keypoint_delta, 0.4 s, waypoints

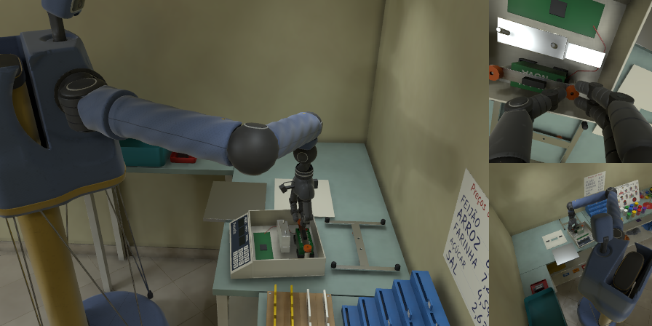R 191 961 1306, 1 100 0, -24 0 97, 12, tips 0 -18 175, 15 16 177, -15 17 177. Base. Camera 1048, 0 49 87, 100 1 0

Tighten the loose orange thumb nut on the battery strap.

R500500500481501515516500487t500507497i500494498m500493498 B500500500
